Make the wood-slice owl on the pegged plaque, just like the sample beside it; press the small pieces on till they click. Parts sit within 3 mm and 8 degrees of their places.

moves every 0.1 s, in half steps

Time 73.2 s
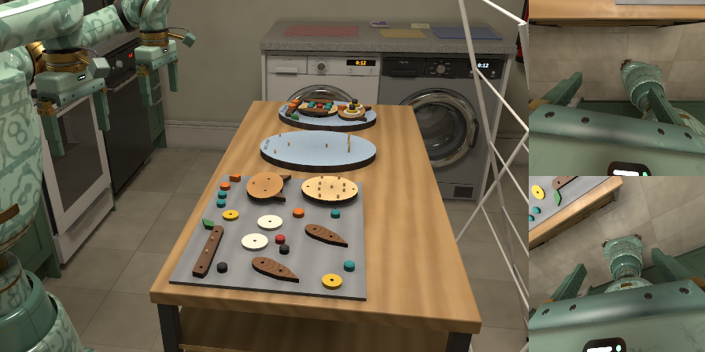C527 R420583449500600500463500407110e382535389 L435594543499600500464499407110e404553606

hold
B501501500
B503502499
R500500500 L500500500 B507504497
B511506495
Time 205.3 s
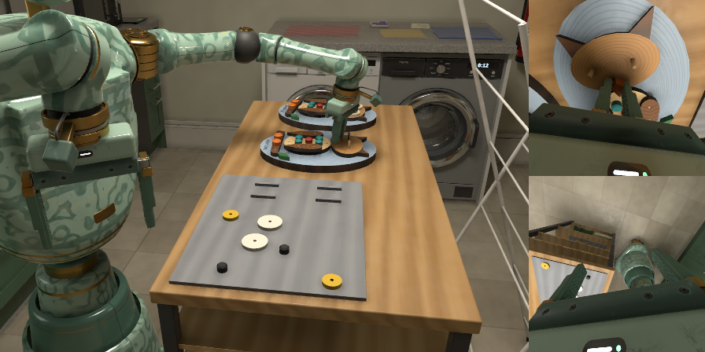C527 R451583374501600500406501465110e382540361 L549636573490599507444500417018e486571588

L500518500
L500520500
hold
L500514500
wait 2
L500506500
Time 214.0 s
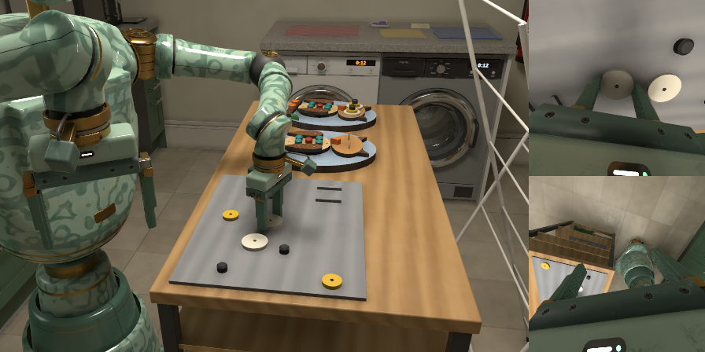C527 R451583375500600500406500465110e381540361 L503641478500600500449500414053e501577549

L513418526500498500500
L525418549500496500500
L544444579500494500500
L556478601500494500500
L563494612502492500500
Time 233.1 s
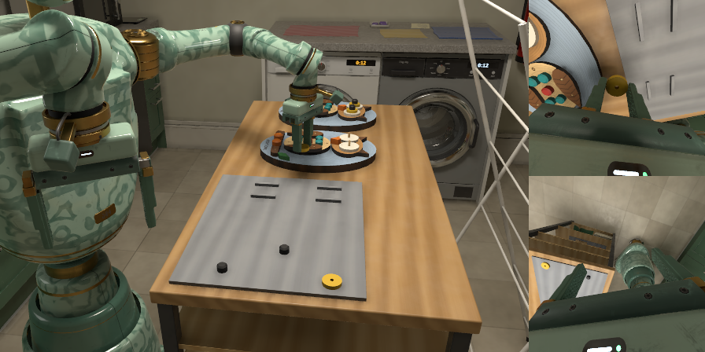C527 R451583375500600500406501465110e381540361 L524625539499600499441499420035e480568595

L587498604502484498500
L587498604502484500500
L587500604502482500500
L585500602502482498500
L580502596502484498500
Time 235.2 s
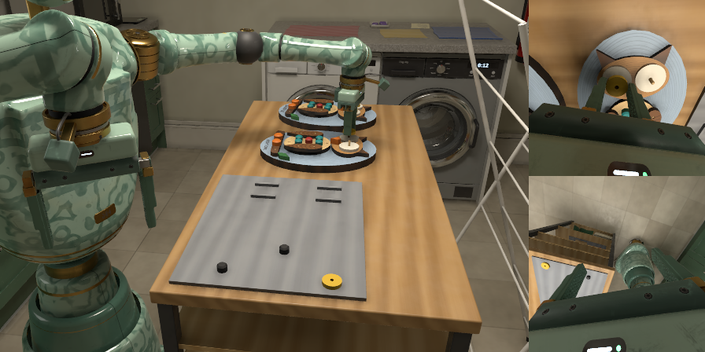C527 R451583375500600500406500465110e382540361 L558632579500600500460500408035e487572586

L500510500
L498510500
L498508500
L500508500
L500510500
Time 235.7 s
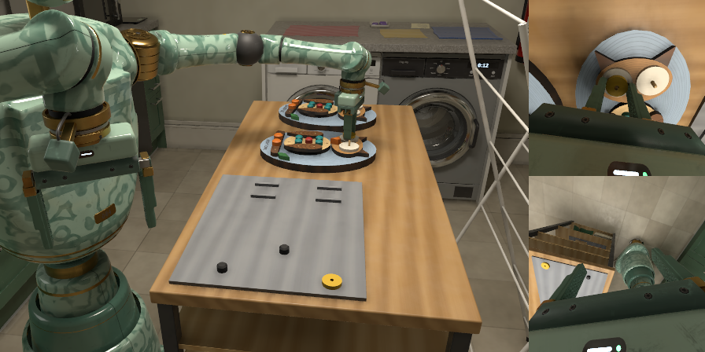C527 R451583375500600500406500465110e382540361 L559635579500600500460500408035e487573586

hold
L498502500
hold
hold
L500500500
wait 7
L500500500500500500510
L500500500500500500507
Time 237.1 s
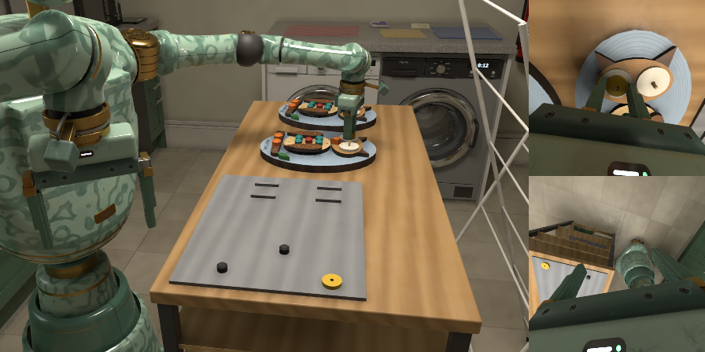C527 R451583375500600500406500465110e382540361 L559635579500600500460500408035e487573586

hold
hold
L498492500
L498468498
L496446486
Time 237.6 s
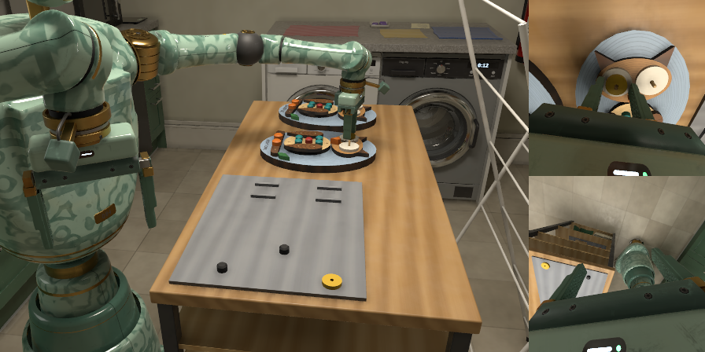C527 R451583375500600500406500465110e382540361 L559633579500600500460500408042e487572586

L489452448498500498500
L482470406498500496500
L479486382498500496500
L477494377498500496503
L477500375498500496500
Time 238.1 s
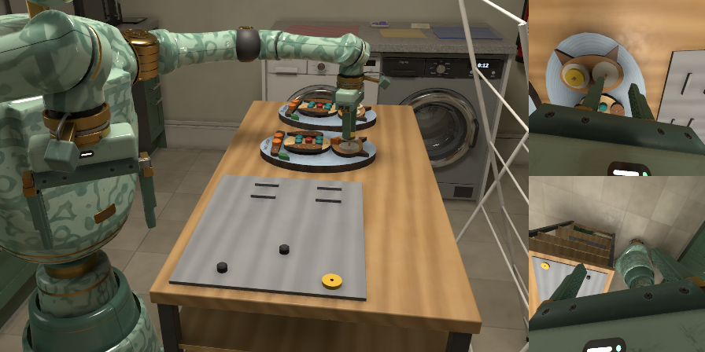C527 R451583375500600500406500465110e382540361 L555625559503600499460500408042e487570586

L477500373498500496500
L477500373496500496500
L477498375496500496500
L475498375496500496500e529496449
L475498375496500496500
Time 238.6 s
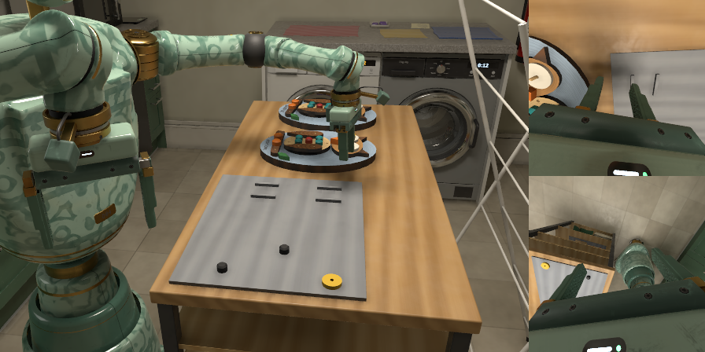C527 R451583375500600500406500465110e382540361 L549626526507600497460500408045e494571575

L477498375498500496500
L477500375498500494503
L475498377496500494500
L475498377
L475498375498500496500
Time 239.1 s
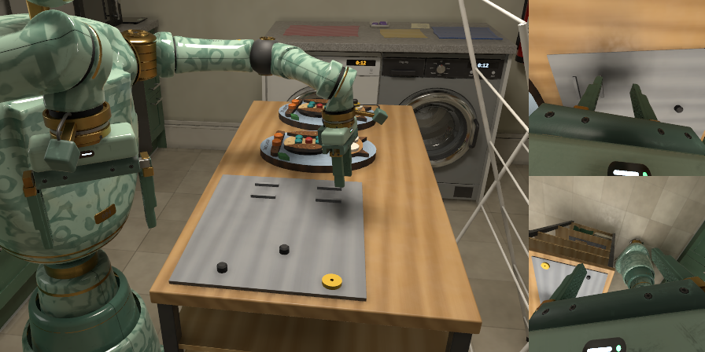C527 R451583375500600500406500465110e382540361 L543625492512599495460500408048e501571554

L475500377498500494500
L475498377496502494500
L475498377496500494500
L475498377496500494500
L477500377498500494503
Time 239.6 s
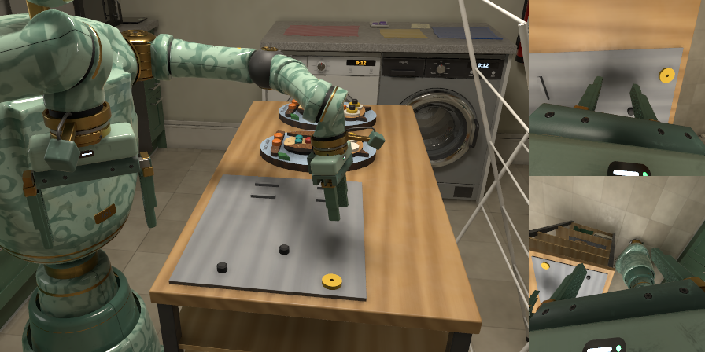C527 R451583375500600500406500465110e382540361 L537625459516598493460500408048e502572526

L477500381498500496500
L477504391496500496500
L482518412
L489534440498500496500
L495542468
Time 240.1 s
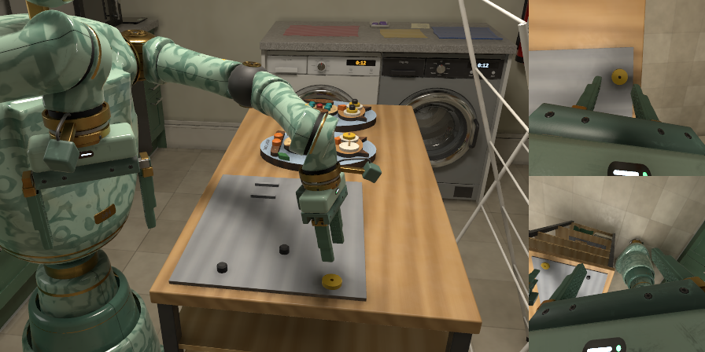C527 R451583374500600500406500465110e382540361 L532629429520598491460500408051e492574500

L500542490
L502526502
hold
L500500502
hold
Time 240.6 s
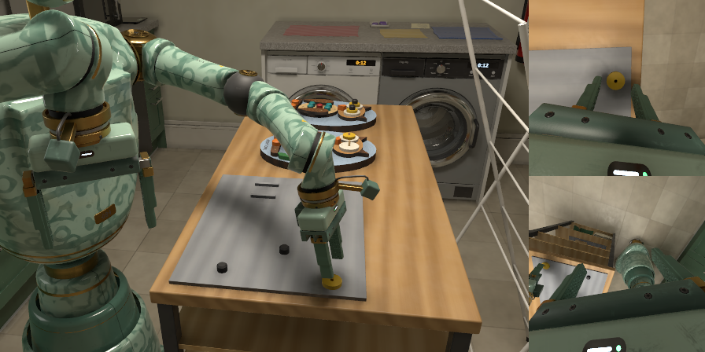C527 R451583375500600500406500465110e382540361 L532635428520597491460500408051e490577498

L500504500
L500518502
L500534502
L500536502
L498528500
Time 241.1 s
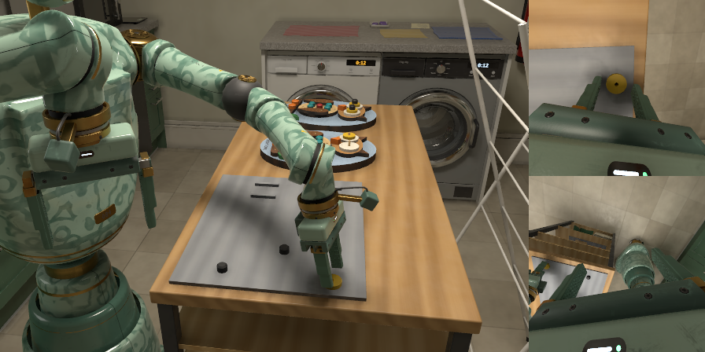C527 R451583375500600500406500465110e382540361 L532641428520597491460500408051e489580497

L498516500
L498508500500502500460
L500502502500502500460
L500500502500500500460
L500498500500500500490
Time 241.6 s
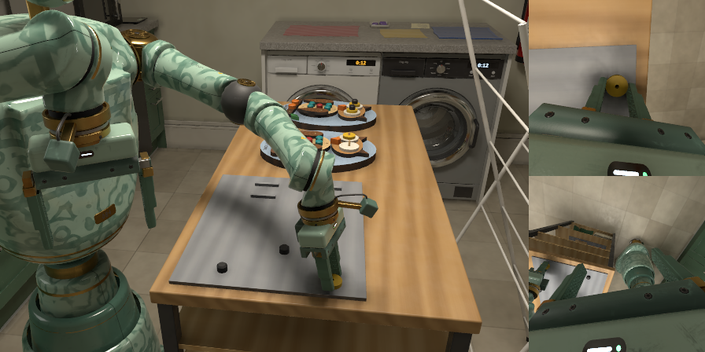C527 R451583375500600500406500465110e382540361 L532643428520598491460500409035e489581497

L498492500500500500490
L500462500500500500490
L502432508
L507414536e535454551
L514420570500500500500e548456587
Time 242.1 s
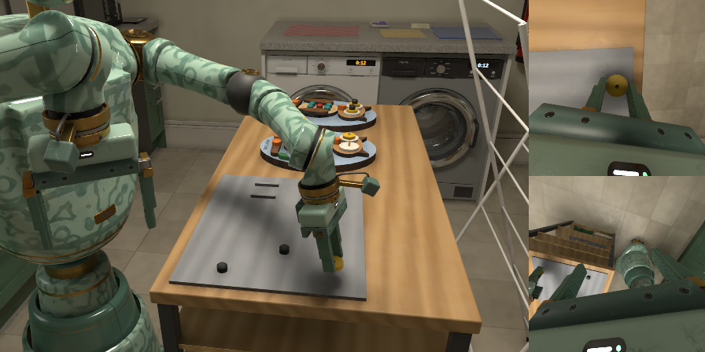C527 R451583374500600500406500465110e382540361 L532634429520597491459500409035e493575502

L521450604500500500500e551474615
L525480627e543492631
L525496635
L525498635
L525500635
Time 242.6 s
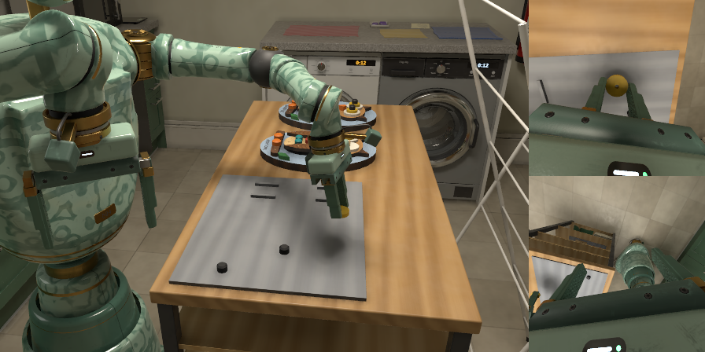C527 R451583375500600500406501465110e382540361 L538625462521597490459500409035e503572535

L525500637
L525500637
L525500637500500500500
L525500635
L523500637
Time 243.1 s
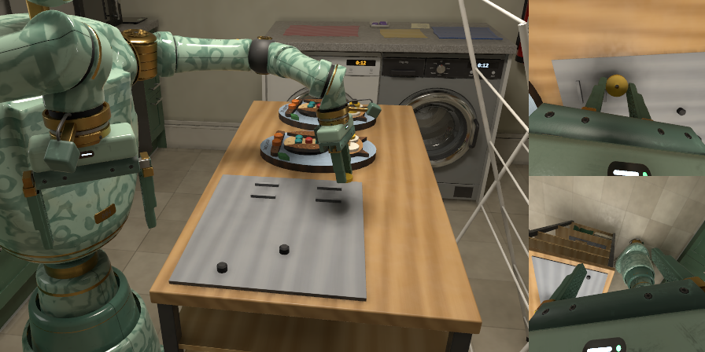C527 R451583375500600500406501465110e382540361 L544625494521597490459499409035e498572566

L523498635502498500500
L523498633
L525498635
L525498635
L523498633
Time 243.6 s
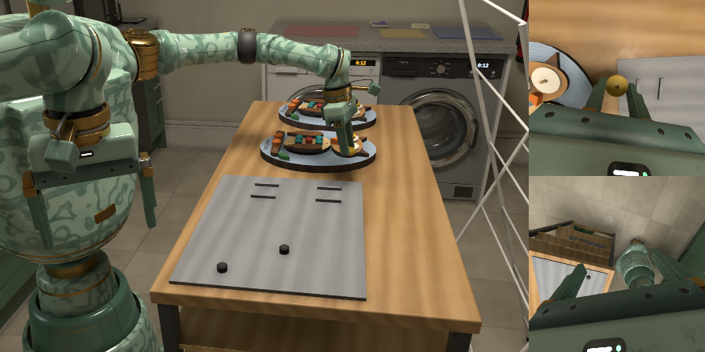C527 R451583375500600500406501465110e381540361 L551625533520597491460500408035e487571587

L523498633
L523500625
L521504608
L512518572
L505528538
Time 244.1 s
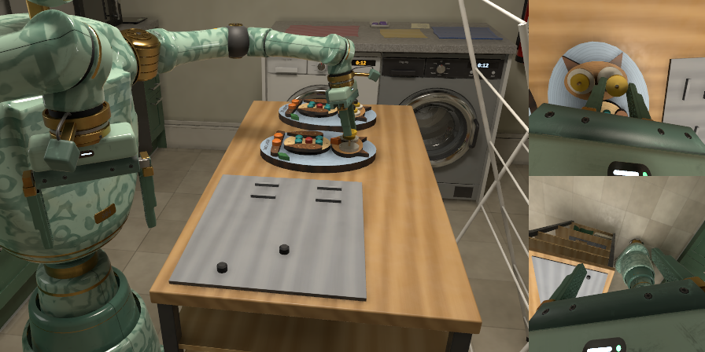C527 R451583375500600500406501465110e382540361 L556625562520598491460499408035e479570596

L502520514
L500506504
hold
hold
L500500500
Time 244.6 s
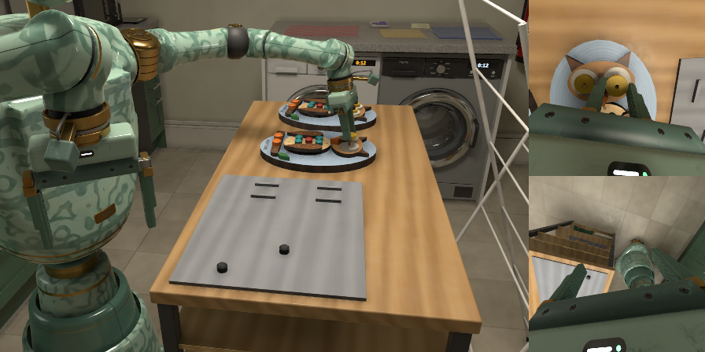C527 R451583375500600500406500465110e382540361 L556629565520598491460500408035e479570596

L500504498
L498508498
L498510498
L498510500
L500508500
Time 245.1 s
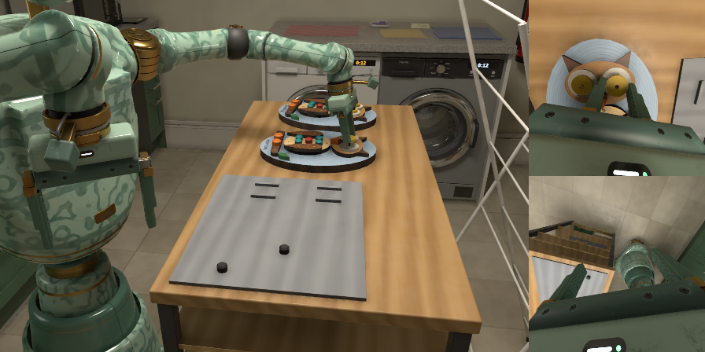C527 R451583375500600500406500465110e382540361 L556631564520598491460500408035e479571596

L500508500
L500508500
L498508500
L498510500
L500510500
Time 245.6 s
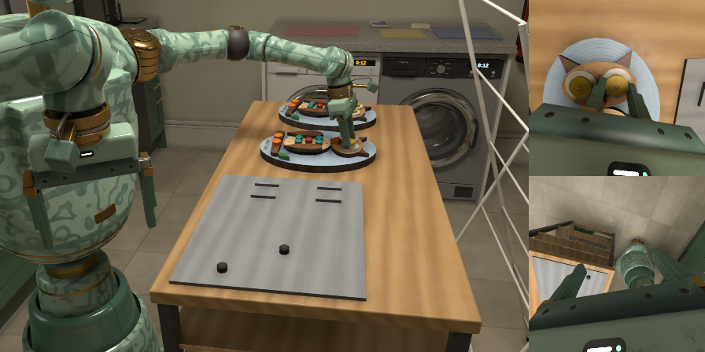C527 R451583375500600500406500465110e382540361 L556634564520597491460500408035e479571596

L500510500
L498508500
hold
hold
L500502500500500500510
